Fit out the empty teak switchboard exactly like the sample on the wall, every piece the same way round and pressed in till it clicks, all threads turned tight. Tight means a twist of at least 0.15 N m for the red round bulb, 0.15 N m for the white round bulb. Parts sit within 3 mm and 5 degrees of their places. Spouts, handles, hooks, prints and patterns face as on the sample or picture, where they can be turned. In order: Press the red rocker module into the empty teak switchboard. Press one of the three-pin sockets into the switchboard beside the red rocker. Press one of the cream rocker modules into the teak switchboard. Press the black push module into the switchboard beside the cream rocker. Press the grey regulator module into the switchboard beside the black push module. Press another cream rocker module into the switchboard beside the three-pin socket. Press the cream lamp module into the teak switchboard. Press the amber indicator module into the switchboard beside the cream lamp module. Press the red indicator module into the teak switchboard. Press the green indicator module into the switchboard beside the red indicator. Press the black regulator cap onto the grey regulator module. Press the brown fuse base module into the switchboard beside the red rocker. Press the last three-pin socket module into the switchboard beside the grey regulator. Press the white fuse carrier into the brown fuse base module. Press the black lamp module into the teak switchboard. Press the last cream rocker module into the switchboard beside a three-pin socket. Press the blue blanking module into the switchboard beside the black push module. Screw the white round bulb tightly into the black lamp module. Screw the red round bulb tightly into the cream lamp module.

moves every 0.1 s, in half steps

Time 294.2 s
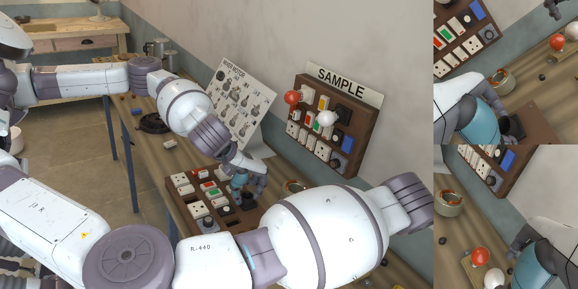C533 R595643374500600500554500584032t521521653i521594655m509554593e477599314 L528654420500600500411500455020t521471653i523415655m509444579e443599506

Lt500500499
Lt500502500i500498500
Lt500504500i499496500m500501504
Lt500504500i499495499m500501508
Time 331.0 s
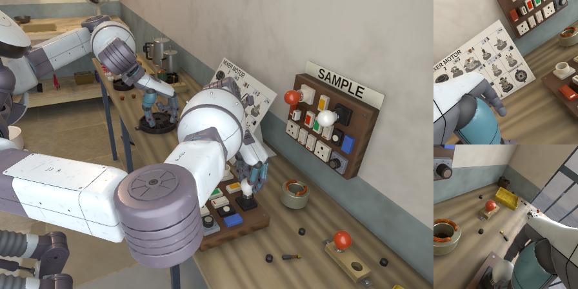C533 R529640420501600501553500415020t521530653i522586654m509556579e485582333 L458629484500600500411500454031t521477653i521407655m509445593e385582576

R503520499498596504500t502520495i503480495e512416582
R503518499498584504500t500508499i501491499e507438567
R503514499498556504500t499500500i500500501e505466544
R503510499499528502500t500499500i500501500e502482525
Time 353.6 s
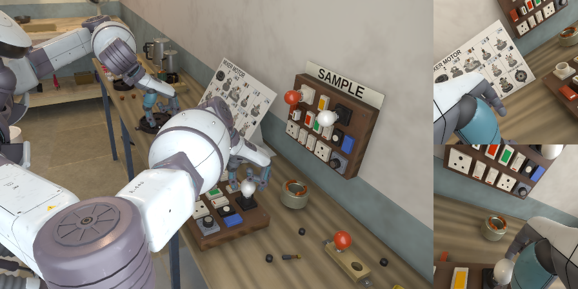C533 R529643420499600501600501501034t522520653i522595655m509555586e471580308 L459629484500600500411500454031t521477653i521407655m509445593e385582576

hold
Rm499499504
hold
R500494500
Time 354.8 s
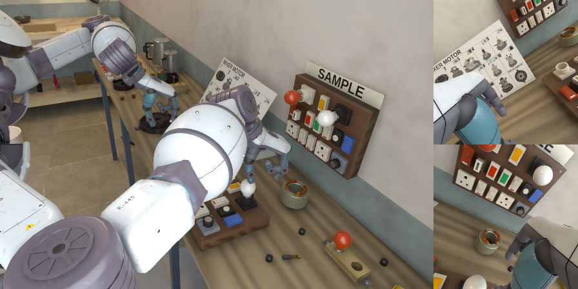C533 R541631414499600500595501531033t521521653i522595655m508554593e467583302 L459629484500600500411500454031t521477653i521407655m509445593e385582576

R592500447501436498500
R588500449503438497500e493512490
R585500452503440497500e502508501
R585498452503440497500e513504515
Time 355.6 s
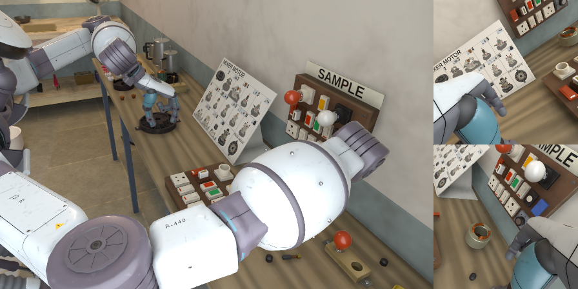C533 R575632394500600501537500593033t521521653i522595655m508554593e472588308 L459629484500600500411500454031t521477653i521407655m509445593e385582576

R580544457499442497500
R570560461499450497500
R547558473498466499500
R524538486496482498500
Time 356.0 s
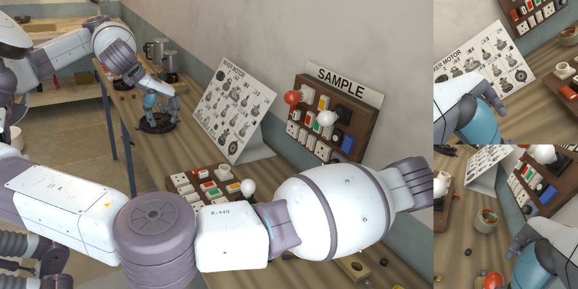C533 R588643387499600501507499600033t521521653i522595655m508554593e484594326 L459629484500600500411500454031t521477653i521407655m509445593e385582576

R507516494496492498500
hold
hold
hold
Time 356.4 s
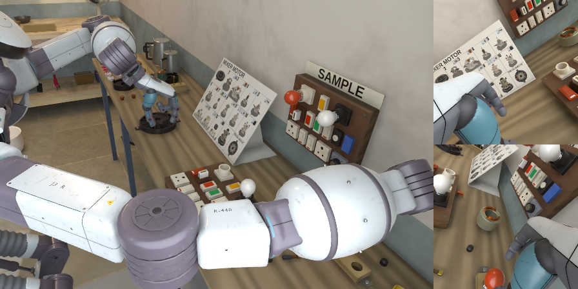C533 R588643387500600500505500600033t521521653i522595655m508554593e485595328 L459629484500600500411500454031t521477653i521407655m509445593e385582576

hold
hold
R500498500
R501498498
hold
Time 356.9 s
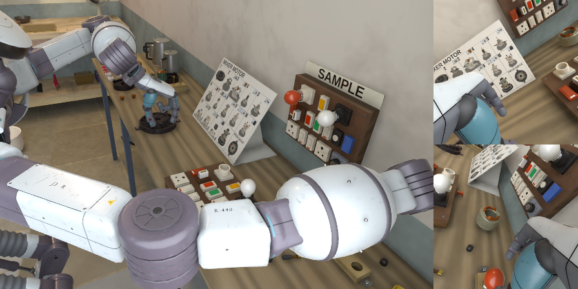C533 R588643387500600500505500600033t521521653i522595655m508554593e485595329 L459629484500600500411500454031t521477653i521407655m509445593e385582576

hold
hold
R501506503
R501514503
R501526503
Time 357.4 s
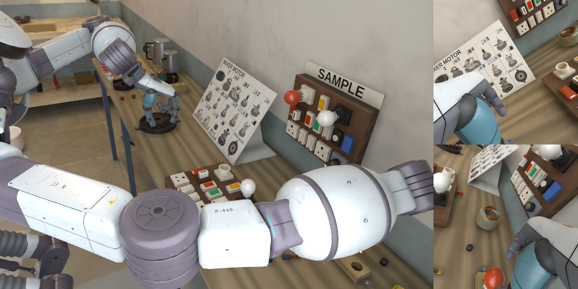C533 R588645387500600500505500600033t521521653i522595655m508554593e485595329 L459629484500600500411500454031t521477653i521407655m509445593e385582576

R500534500
R501538498
R501536498t500502500i500498500
R500530500t500505500i500495500
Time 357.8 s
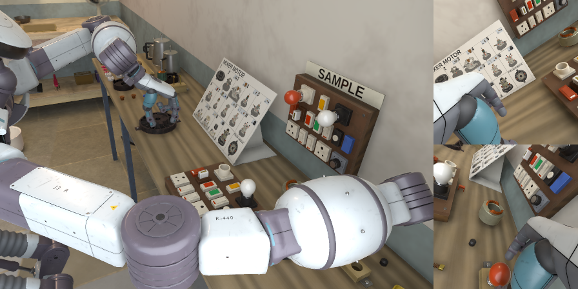C533 R588652387500600500505500600033t521521653i522595655m508554593e485599329 L459629484500600500411500454031t521477653i521407655m509445593e385582576

R499520502
Rt500505500i500495500
R498504499t500504500i501495500
Rt500504500i501495500
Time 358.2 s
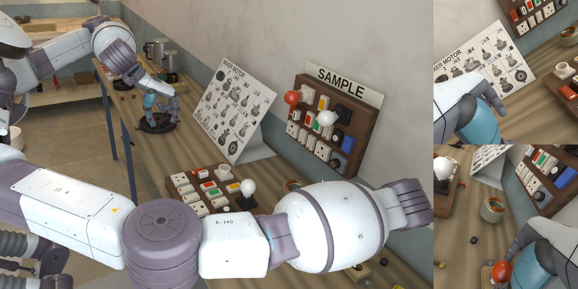C533 R588654387500600500505500600024t521527653i522589655m508554593e485600328 L459629484500600500411500454031t521477653i521407655m509445593e385582576

Rt500504500i501495500
R502498501t500502499i500496499
R502492501t501508498i501491498m500500497
R500478500t501513497i501486497m500499496
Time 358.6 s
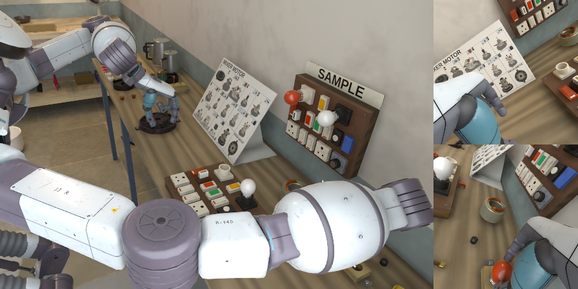C533 R588654387500600500505500600023t521527653i523587655m508554593e485600329 L459629484500600500411500454031t521477653i521407655m509445593e385582576

R498448499t501514497e500474500
R498420499t501514497i502486497m500500496e499462502
R499404502m500500496e501458507
R499410502m500500496e501460512
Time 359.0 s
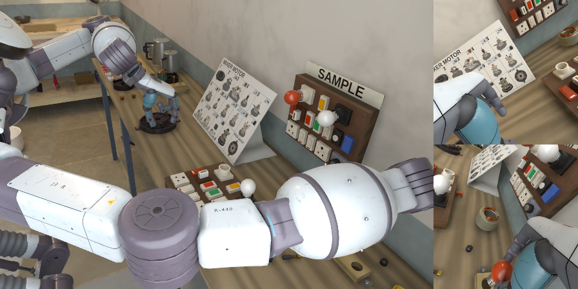C533 R588640387500600500505500600021t522528653i523586655m508554587e485594329 L459629484500600500411500454031t521477653i521407655m509445593e385582576

R501434503m500500496e503472512
R497462503e499484502
R483488514499496502500m500500496
R465498530499490502500
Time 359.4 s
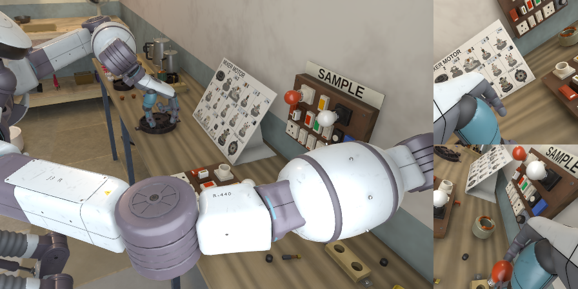C533 R587631387500600500505500600021t522528653i523586655m508554583e485590329 L459629484500600500411500454031t521477653i521407655m509445593e385583576

R438494556500484500500m500501497
R416500572500480500500e480502461
R401500585502476501500e482500466
R396500592502472501500m500501498e488500477
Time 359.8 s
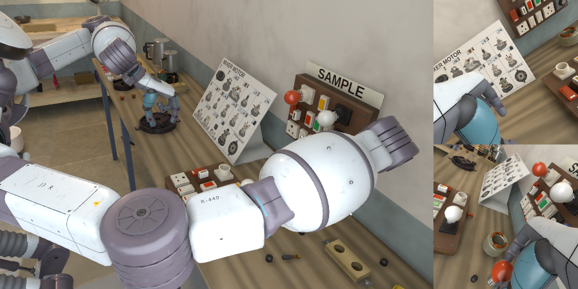C533 R574630399501600499493501600021t522528653i523586655m508555580e481590322 L459629484500600500411500454031t521477653i521407655m509445593e385582576

R393502593501472503500e491504485
R395502593501472503500e499504497
R395500593501474503500e501500503
R393500593501474503500e503498508
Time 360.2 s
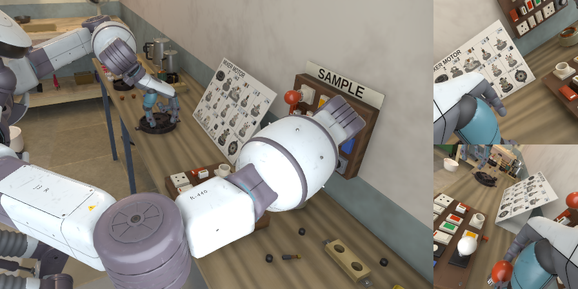C533 R550631420501600499472501596022t522529653i523586655m508555578e481590321 L459629484500600500411500454031t521477653i521407655m509445593e385582576

R393500593502472501500e510500517
R395500593502472501500e512500523
R395502593501474503500e515498531
R398498591501474503500e517498536
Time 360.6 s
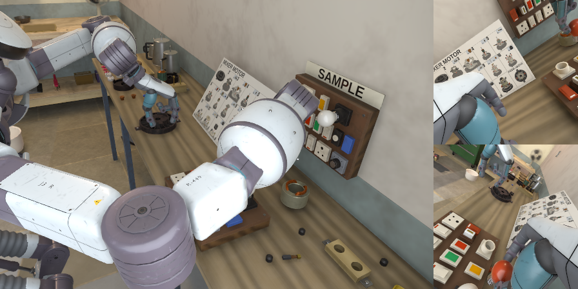C533 R529631438501600499455501589022t522529653i523586655m508555578e483589325 L459629484499600500411500454031t521477653i521407655m509445593e385582576

R410498578501476503500e518498539
R427504562501482503500e513500530
R456504540501490503500
R478508521502494501500
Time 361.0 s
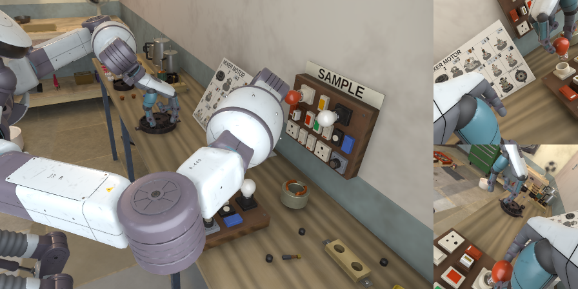C533 R513631451501600499444501583022t522529653i523586655m508555578e486588331 L459629484500600500411500454031t521477653i521407655m509445593e385582576

R493520506
R499524502
R500518500501500503500
hold
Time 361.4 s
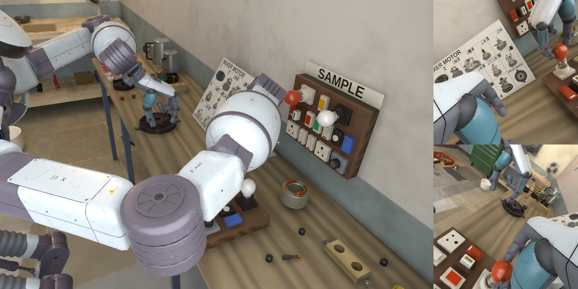C533 R513634452500600500443500582022t522529653i523586655m508555578e486591332 L459629484500600500411500454031t521477653i521407655m509445593e385582576

hold
hold
R500502500t502516497i502484496
R501504503t502519496i503481495
R501508503
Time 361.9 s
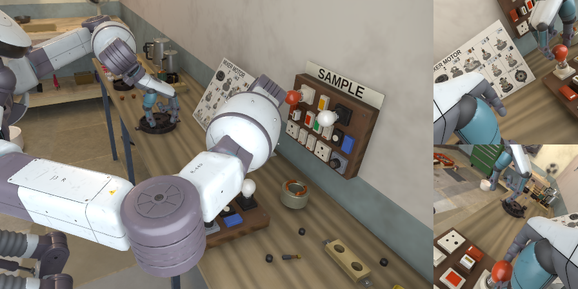C533 R512635452500600500443500582022t522529653i522586654m508555578e486591332 L459629484500600500411500454031t521477653i521407655m509445593e385582576

R501510503t502520496i503480495
R500512500
R500514500
R500516500
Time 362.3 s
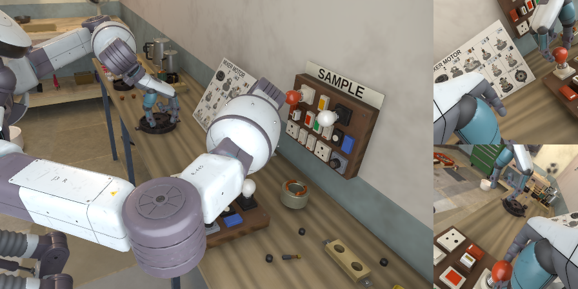C533 R513637453500600500443500582021t522529653i522586654m508555578e486592332 L459629484500600500411500454031t521477653i521407655m509445593e385582576

R500518500
R500514500e500498500
R498510499
R498506499
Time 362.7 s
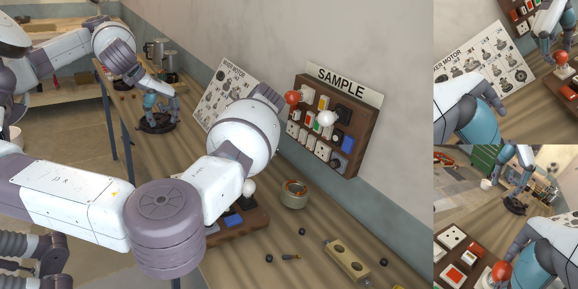C533 R513640453500600500442500582021t522529653i522586654m508555578e486592332 L459629484500600500411500454031t521477653i521407655m509445593e385582576

hold
R500506500500500500500
hold
R500506500500502500500t502521495i503479495
R499506497500512500500t502523494i503477494
R497508497500526500500
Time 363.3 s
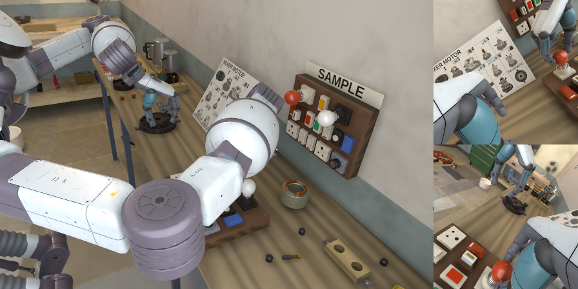C533 R512640452500600500445500583021t521529653i522586655m508555578e486592331 L459629484500600500411500454031t521477653i521407655m509445593e385582576

R499510497500554500500
R499512497500576500500e470484440 Le502500501
R499512497500584500500e469474442
R499512497500580500500
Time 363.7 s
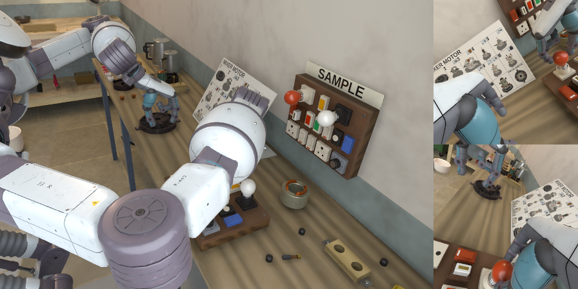C533 R512640452500600500487501599021t521529653i522586655m508555578e481589321 L459629484500600500411500454031t521477653i521407655m509445593e385582576

R501512498500578500500
R500512500500574500500
R498512499500574500500
R498512499500574500500
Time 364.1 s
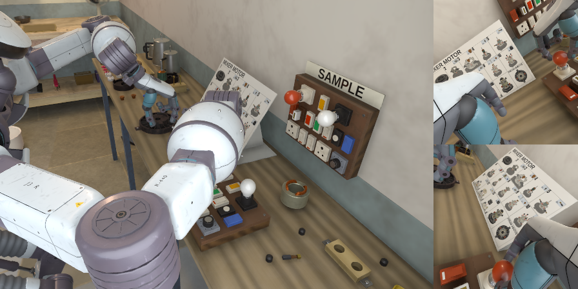C533 R512640452500600500533500594021t521529653i522586655m508555578e478585316 L459629484500600500411500454031t521477653i521407655m509445593e385582576

R500514500500576500500
R500514500500578500500
R500514500497584501500
R499516502497592501500e531480564
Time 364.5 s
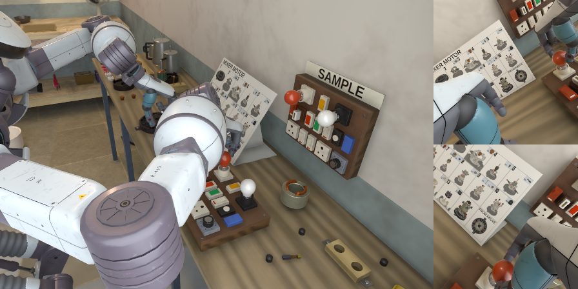C533 R512640452500600501581500558021t521529653i522586655m508555578e479583320 L459629484500600500411500454031t521477653i521407655m509445593e385582576

R499516502497598501500e536474586
R499516502497604501500e539476598
R501516503496606500500e541480615
R501516503495606502500e537482619
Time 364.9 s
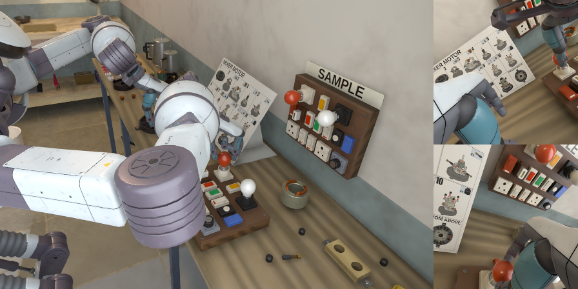C533 R512640452500600502600500500021t520529653i522586655m508555578e486578338 L459629484500600500411500454031t521477653i521407655m509445593e385582576

R501518503495606502500e525456621
R501518503495606502500e509422622
R501516503495606502500e497410619
R501518503497606503500e493430609
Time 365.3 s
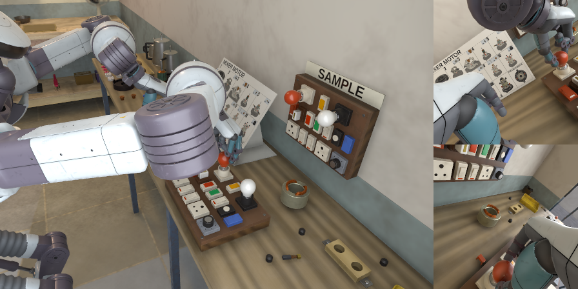C533 R512640452500600501568501427021t520529653i522586654m508555578e489564360 L458629484500600500411500454031t521477653i521407655m509445593e385582576

R504516502497596501500t502514497i502486497e494456587
R504512502497570501500t500502500i500497500e498482558
R504508502497542501500t500499500i500501500e501498531
R502506501499520502500
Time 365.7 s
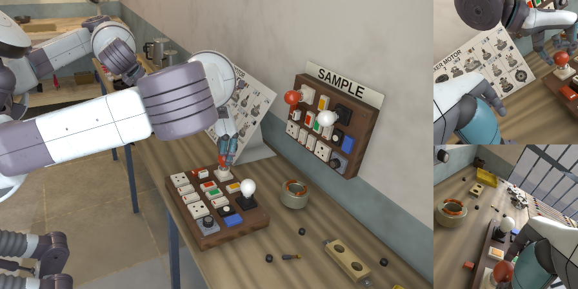C533 R512641452501600500524500403023t518528653i522588655m508555578e488558372 L459629484500600500411500454031t521477653i521407655m509445593e385582576

R502502501499500502500t501499500
R500498500499480502500t501499500i500500499
R500498500500456500500t502496500i500503500
R500500500502428501500t502494500i499505500m500499506e492486455
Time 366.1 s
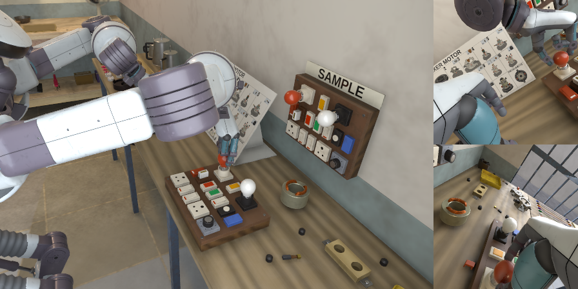C533 R513641452500600500530500405025t519526653i522589654m508555578e488558370 L459629484500600500411500454031t521477653i521407655m509445593e385582576

R500500500503406499500t502496500i499505500m500498509
R498500499503396499500m500498509e485492415
R496500498503394499500i500501500m500500508e489520397
R498500499503394499500m500501506e492552385
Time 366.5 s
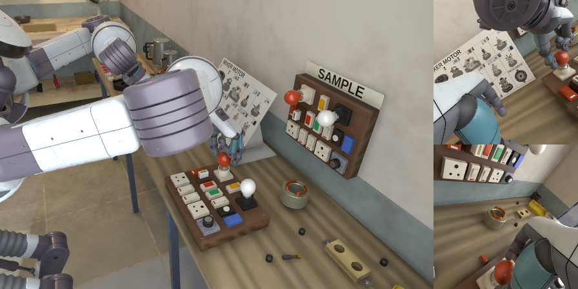C533 R513641452500600499582500443031t521522653i521594654m508553587e485558355 L459629484500600500411500454031t521477653i521407655m509445593e385582576

R500500500503394499500e492580370
R501500498503394499500
R501500498504396500500m500500501
R499498497504400500500m500500501e465538397
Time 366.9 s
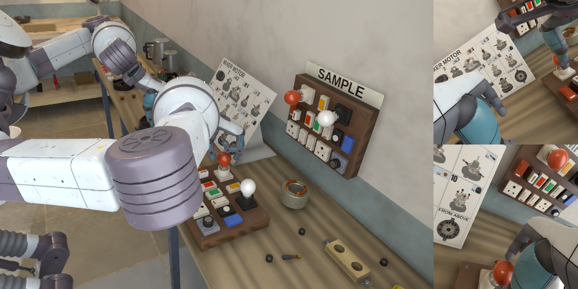C533 R512641452500600498599500513032t521522653i522594655m508554592e482571332 L459629484500600500411500454031t521477653i521407655m509445593e385582576

R499498497504404500500
R501498498504412500500
R503500499504420502500e481526454
R502500501504426502500
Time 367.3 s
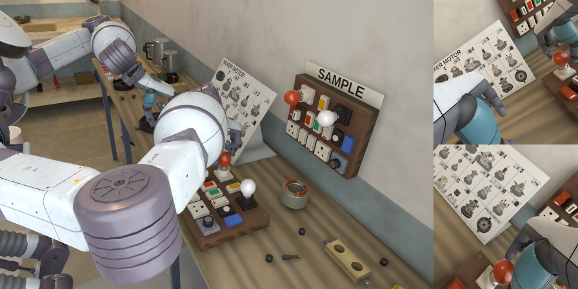C533 R512641452501600498566501575032t521522653i522594655m509554593e477576319 L459629484500600500411500454031t521477653i521407655m509445593e385582576

R502498501504428502500
R502500501504430502500
R503498499503430503500e506520505
R503500499501430503500
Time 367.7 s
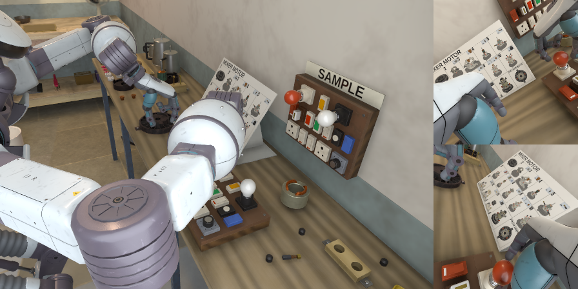C533 R512641452501600499528500596032t521522653i522594655m509554593e477581317 L459629484500600500411500454031t521477653i521407655m509445593e385582576

R502498501501428503500
R502500501501424503500e524526535
R502502501501416503500
R501500503499410502500e535518568
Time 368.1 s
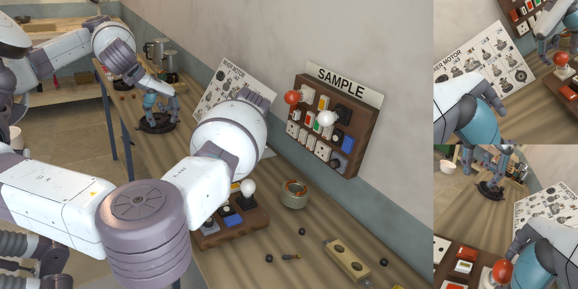C533 R512641452501600500468500595032t521522653i522594655m509554593e482586324 L459629484500600500411500454031t521477653i521407655m509445593e385582576

R499502502499404502500
R499500502499398502500e541512599
R499502502499394502500
R501498503497400501500t500502500i500498500e532498606
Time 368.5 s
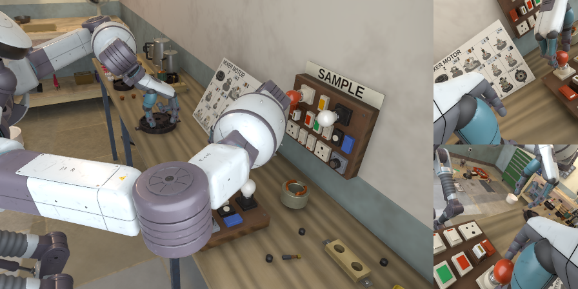C533 R512641452501600501420500560032t521522653i522594655m509554593e489589341 L459629484500600500411500454031t521477653i521407655m509445593e385583576

R501498503497422501500t500504500i500495500
R499498502496446500500t500504500
R498502499496472500500t500504500i500495500
R500500500t500503500i500501500
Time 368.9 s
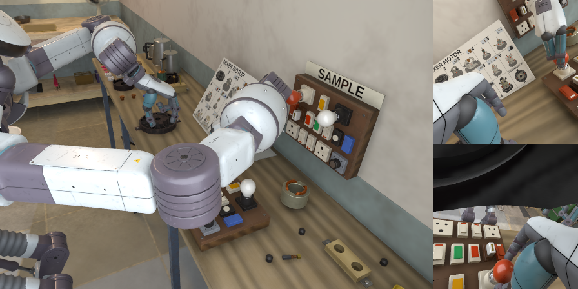C533 R512641452500600501401500513026t521525653i522591655m509554593e492589354 L459629484500600500411500454031t521477653i521407655m509445593e385582576

Rt500503500i500501500
Rt500503501
Rt500503500
Rt500504500
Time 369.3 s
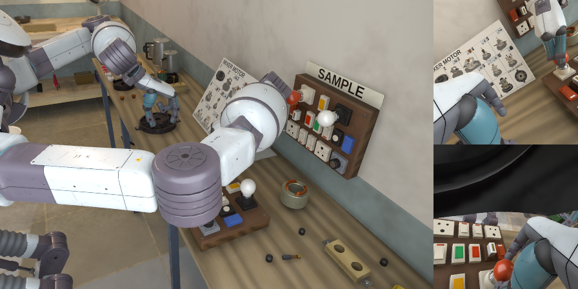C533 R512641452500600500401500512024t521529653i522592655m509554593e493589354 L459629484500600500411500454031t521477653i521407655m509445593e385582576

R500502500500508500500t500501500
R500506500500520500500t500508499i501491499m500500498
R498508499500548500500t501517496i502482497m500499496e489500451
R498510499500580500500t502523494i503476495e480500421
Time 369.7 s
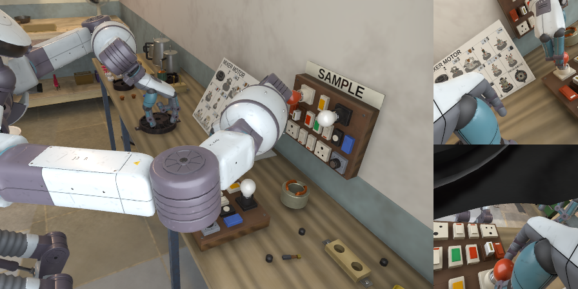C533 R512641452500600499402500522022t521530653i522590655m509554592e492589350 L459629484500600500411500454031t521477653i521407655m509445593e385582576

R499510497500600500500t503523494i503478495m500500496e469500397
R501508498502608501500t503524494i503478495m500500496e464496394
R500508500502606501500m500500496e459490396
R500508500504600500500m500500496e458486411
